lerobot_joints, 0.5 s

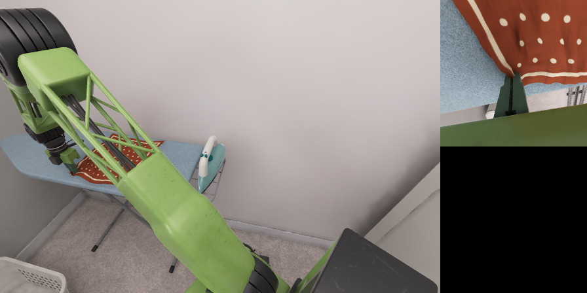R joints -12 43 95 0 42 71, 887 182 874, 0 0 -100, -85 -52 0, 2. Torso joints 580. Base. Camera 0 134 1513, 55 -55 -63, -71 -71 0
{"j1.pos": -12.4, "j2.pos": 43.4, "j3.pos": 95.0, "j4.pos": 0.1, "j5.pos": 41.7, "j6.pos": 71.0, "grip.pos": 2, "t1.pos": 580.2, "forward.pos": 0.0, "left.pos": 0.0, "turn_left.pos": 0.0}

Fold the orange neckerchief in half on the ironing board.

{"j1.pos": -10.9, "j2.pos": 40.0, "j3.pos": 97.6, "j4.pos": -0.8, "j5.pos": 40.0, "j6.pos": 70.1, "grip.pos": 0, "t1.pos": 580.2, "forward.pos": -0.1, "left.pos": 0.1, "turn_left.pos": 0.0}
